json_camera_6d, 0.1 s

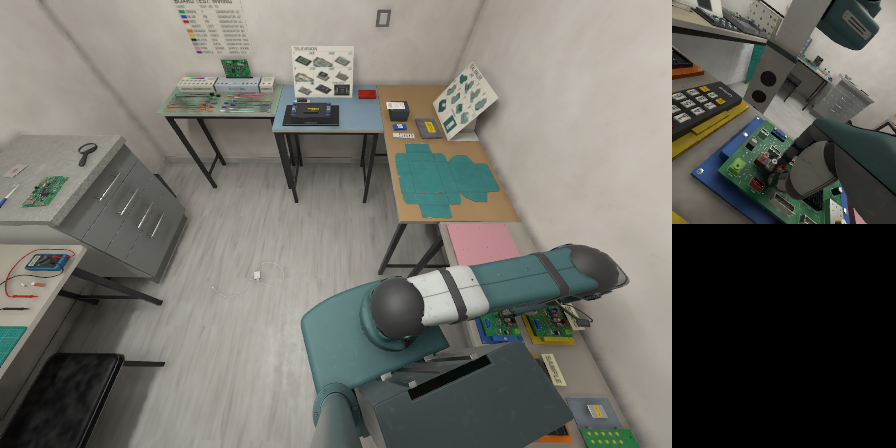R 605 325 797, 0 65 76, -100 -1 0, 2, tips 15 35 124, 16 59 125, 7 44 63. Base. Camera 1684, 0 -54 -84
{"arm": {"position": [0.605, 0.325, 0.797], "rotation": [-0.007, 0.763, -0.647, -1.000, -0.006, 0.003], "gripper": 0.002, "thumb": [0.015, 0.035, 0.124], "index": [0.016, 0.059, 0.125], "middle": [0.007, 0.044, 0.063]}, "base": [0.000, 0.000, 0.000]}

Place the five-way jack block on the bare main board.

{"arm": {"position": [0.605, 0.325, 0.797], "rotation": [-0.006, 0.762, -0.647, -1.000, -0.005, 0.003], "gripper": 0.005, "thumb": [0.015, 0.033, 0.124], "index": [0.016, 0.060, 0.125], "middle": [0.007, 0.044, 0.063]}, "base": [0.000, 0.000, 0.000]}
